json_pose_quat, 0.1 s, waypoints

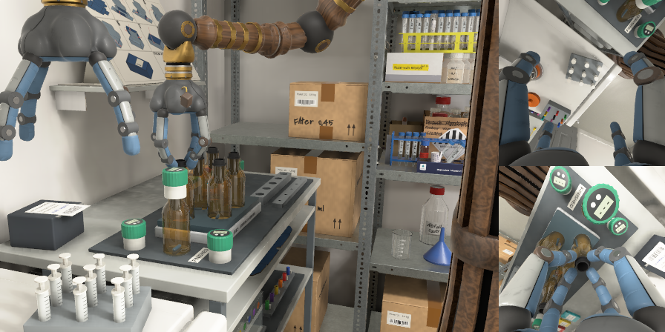R 563 92 183, 0 0 -100, 100 1 0, 34, tips 0 -27 179, 27 0 178, 0 26 179, -27 -1 179. L 476 452 291, 0 0 -100, -1 -100 0, 195, tips 0 110 179, 110 0 179, 0 -110 179, -110 0 179. Base. Camera -71 910 398, 48 -85 -22, -87 -49 1
{"right": {"position": [0.563, 0.092, 0.183], "rotation": [0.002, 0.705, 0.709, -0.001], "gripper": 0.034, "thumb": [0.000, -0.027, 0.179], "index": [0.027, 0.000, 0.178], "middle": [0.000, 0.026, 0.179], "ring": [-0.027, -0.001, 0.179]}, "left": {"position": [0.476, 0.452, 0.291], "rotation": [0.000, 1.000, -0.005, -0.001], "gripper": 0.195, "thumb": [0.000, 0.110, 0.179], "index": [0.110, 0.000, 0.179], "middle": [0.000, -0.110, 0.179], "ring": [-0.110, 0.000, 0.179]}, "base": [0.000, 0.000, 0.000]}

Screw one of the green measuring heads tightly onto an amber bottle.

{"right": {"position": [0.563, 0.092, 0.189], "rotation": [0.003, 0.705, 0.709, -0.001], "gripper": 0.036, "thumb": [0.000, -0.030, 0.179], "index": [0.030, 0.000, 0.178], "middle": [0.000, 0.029, 0.179], "ring": [-0.030, 0.000, 0.179]}, "left": {"rotation": [0.000, 1.000, 0.000, 0.000]}}
